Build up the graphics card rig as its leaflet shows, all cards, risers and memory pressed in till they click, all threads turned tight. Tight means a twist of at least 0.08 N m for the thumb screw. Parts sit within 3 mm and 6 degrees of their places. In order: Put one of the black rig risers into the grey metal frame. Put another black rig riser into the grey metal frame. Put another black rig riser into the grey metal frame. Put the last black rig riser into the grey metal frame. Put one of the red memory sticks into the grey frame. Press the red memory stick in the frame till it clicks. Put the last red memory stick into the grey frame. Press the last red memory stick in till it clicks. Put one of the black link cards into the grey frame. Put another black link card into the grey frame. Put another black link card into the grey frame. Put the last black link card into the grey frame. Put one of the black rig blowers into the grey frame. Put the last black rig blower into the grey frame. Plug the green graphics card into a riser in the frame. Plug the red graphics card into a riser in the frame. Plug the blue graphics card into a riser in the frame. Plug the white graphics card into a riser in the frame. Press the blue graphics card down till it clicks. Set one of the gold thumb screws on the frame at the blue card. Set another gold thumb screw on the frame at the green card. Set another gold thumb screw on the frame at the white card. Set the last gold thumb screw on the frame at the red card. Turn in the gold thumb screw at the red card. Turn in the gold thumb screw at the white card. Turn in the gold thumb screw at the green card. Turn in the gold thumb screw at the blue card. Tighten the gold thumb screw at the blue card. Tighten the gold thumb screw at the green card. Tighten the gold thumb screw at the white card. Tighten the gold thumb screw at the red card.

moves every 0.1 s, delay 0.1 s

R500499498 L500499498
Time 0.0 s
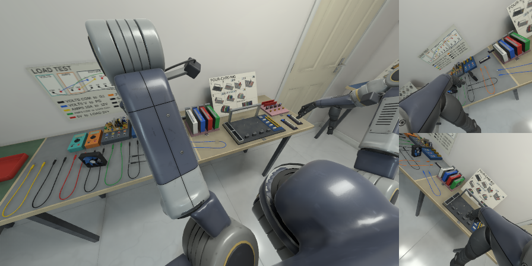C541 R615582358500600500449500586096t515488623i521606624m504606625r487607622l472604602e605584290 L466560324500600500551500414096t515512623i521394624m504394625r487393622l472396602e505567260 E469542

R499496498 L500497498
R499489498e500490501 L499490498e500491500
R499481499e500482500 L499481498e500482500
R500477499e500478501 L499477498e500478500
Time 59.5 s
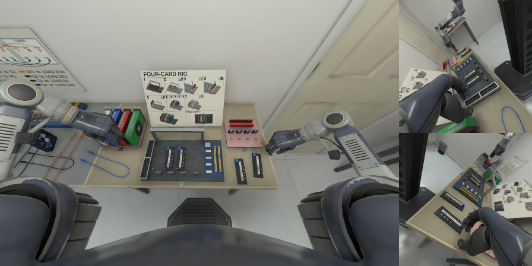C557 R584640315500600499400500504023t515528625i524565625m507565625r490540566l479538559e616590243 L416609313500600500400500500023t515472624i524435625m506434625r490460566l479461560e374584247 E500557

hold
hold
hold
hold
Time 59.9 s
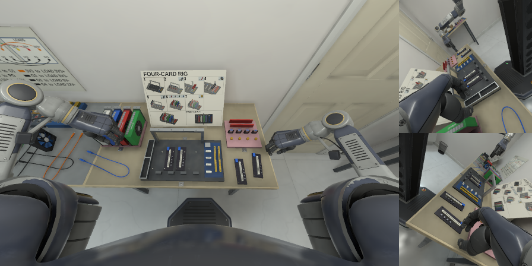C557 R585640315500600499400500504023t515528625i524565625m506565625r490540566l479538559e619590243 L417609313501600500400501500023t515472624i524435625m506434625r490460566l479461560e376584247 E500557

R489501496500502500500
R477502493501504500500
R470507491501506500500
R469512490501506500500e492512489
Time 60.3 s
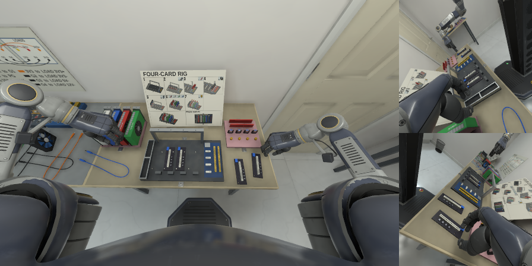C557 R578641314500600500400500508023t515528625i524565625m506565625r490540566l479538559e617592241 L416609313501600500400501500023t515472624i524435625m506434625r490460566l479461560e376584247 E500557

R479518493500504500500
R491520496
R497513498
hold
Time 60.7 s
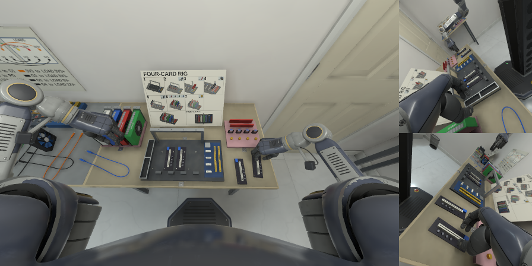C557 R571649311500600500401500513023t515528625i524565625m506565625r490540566l479538559e614597238 L416609313501600500400501500023t515472624i524435625m506434625r490460566l479461560e376584247 E500557

hold
hold
R501507499501501500500
R501515499
R500517499
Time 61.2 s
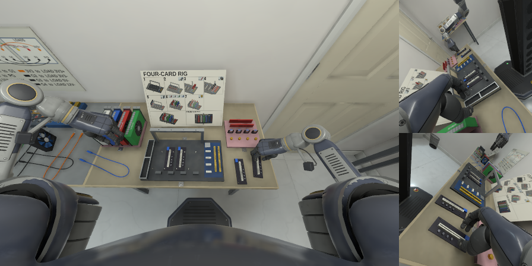C557 R571650311500600500401500514023t515528625i524565625m506565625r490540566l479538559e613598237 L416609313501600500400501500023t515472624i524435625m506434625r490460566l479461560e376584247 E500557

R500514499
R500508499
hold
hold
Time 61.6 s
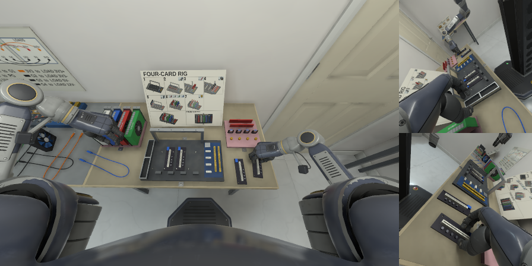C557 R570656311500600500401500514023t515528625i524565625m506565625r490540566l479538559e611601236 L416609313501600500400501500023t515472624i524435625m506434625r490460566l479461560e376584247 E500557

Rt500505500i500496500m500495500
Rt500506500i500495500
Rt500506500i500495500m500494500
Rt500506500i500494500m500494500
Rt500506500i500495500m500494500
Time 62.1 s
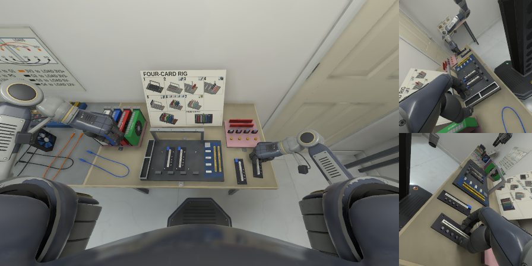C557 R571656311500600500401500514013t515533625i524561626m506560626r490540566l479538559e611601236 L416609313501600500400501500023t515472624i524435625m506434625r490460566l479461560e376584247 E500557

Rt500506500i500494500m500494500
Rt500501500i500494500m500499500
Rt501506498i499498499m500497498
Rt501513496i498495498m499494497r500501498l500501498
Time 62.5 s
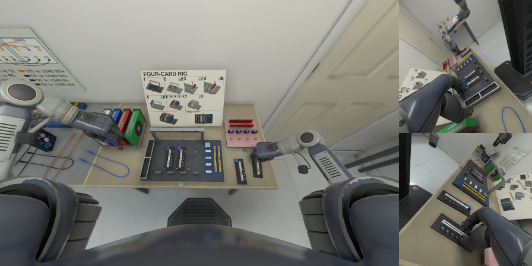C557 R570656311500600500401500514006t515536626i524556626m507556627r490540566l479538559e611601236 L416609313501600500400501500023t515472624i524435625m506434625r490460566l479461560e376584247 E500557

Rt502520493i498494497m499492496r500500497l501500497
R500499499t502520493i498492497m499491496l501500497
R499492500i499491496m499490495r500500497l501501497
R496485500r500500497l501500497
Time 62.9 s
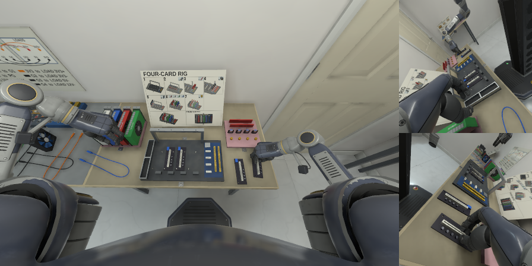C557 R570656311500600500401500514003t515538625i523556626m506556626r490540563l479539557e611601236 L416609313501600500400501500023t515472624i524435625m506434625r490460566l479461560e376584247 E500557

R486481500r500500497l500500498e505494505
R475480501500499501500i498491497r500500497l500500498e504495511
R463485503500498501500e501501517
R455491504500498500500r500501497l500501498e498506523
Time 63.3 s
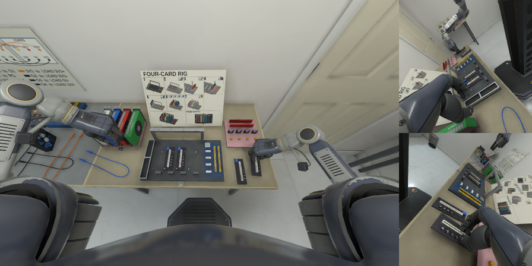C557 R564649312500600500401500513003t515537625i524555625m506555626r490540560l479539554e613599239 L416609313501600500400501500023t515472624i524435625m506434625r490460566l479461560e376584247 E500557

R452494503500498500500e496507527
R451494504500498500500
R451494504501498500500r499501499l500501499
R451494503501498500500
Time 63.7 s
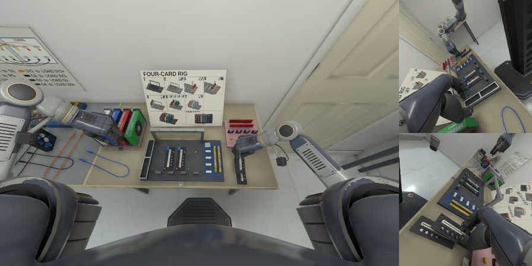C557 R544646314500600500401500510003t515537625i524555626m506555626r491541557l479540552e611601251 L416609313501600500400501500023t515472624i524435625m506434625r490460566l479461560e376584247 E500557

R451494503500498501500
R451494504500497501500m500491496r500501499l500501499e484504540
R451494504e481502541
R452494504501498500500e477502540
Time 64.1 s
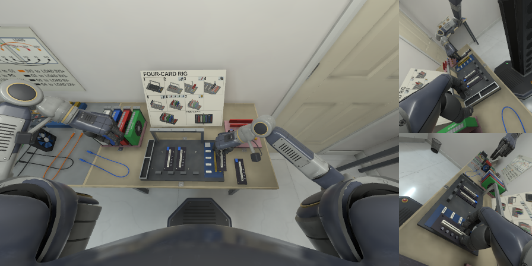C557 R522643316500600500400500506003t515537625i524555626m506555626r490542557l478541551e605604268 L416609313501600500400501500023t515472624i524435625m506434625r490460566l479461560e376584247 E500557

R452494503501498501500e473501539
R454495503501498501500
R460503503
R467512502500499500500
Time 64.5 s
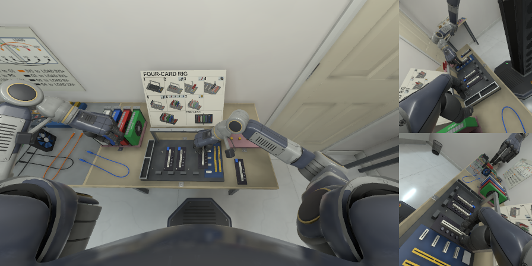C557 R500641318500600500400500503003t515537625i524555626m507556626r490542556l478542551e594604285 L417609313501600500400501500023t515472624i524435625m506434625r490460566l479461560e376584247 E500557

R480519501500499501500
R493520500501499501500
R500513499
hold
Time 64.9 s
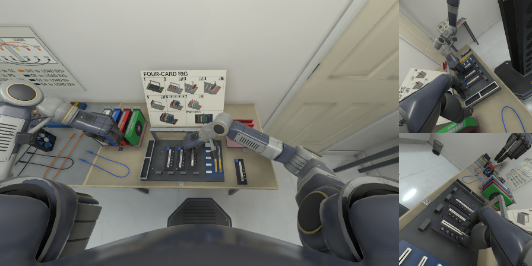C557 R490648319500600500400500501003t515537625i524555626m507556626r490542556l478542551e586607289 L417609313501600500400501500023t515472624i524435625m506434625r490460566l479461560e376584246 E500557

hold
hold
R501502500500502501500
R501504500500503501500
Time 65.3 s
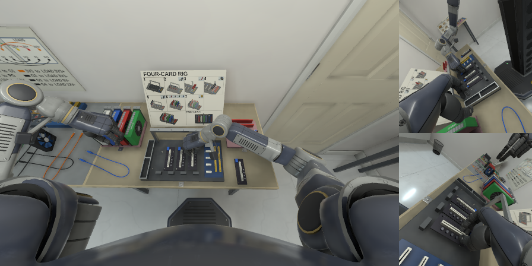C557 R490649319500600501400500501003t515537625i524555626m507556626r490542556l478542551e586608289 L417609313501600500400501500023t515472624i524435625m506434625r490460566l479461560e376584246 E500557

R501504499
R501503499
R501503500
R501503499
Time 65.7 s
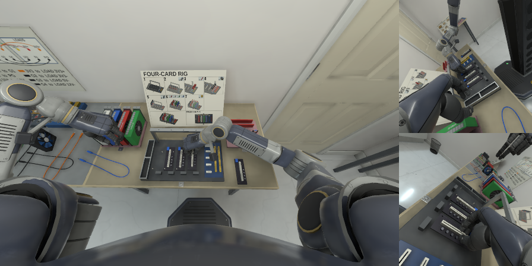C557 R490651319499600501400499504003t515537625i524555626m507556626r490542556l478542551e586609287 L417609313501600500400501500023t515472624i524435625m506434625r490460566l479461560e376584247 E500557

R501503499
R501504500
hold
R501500499
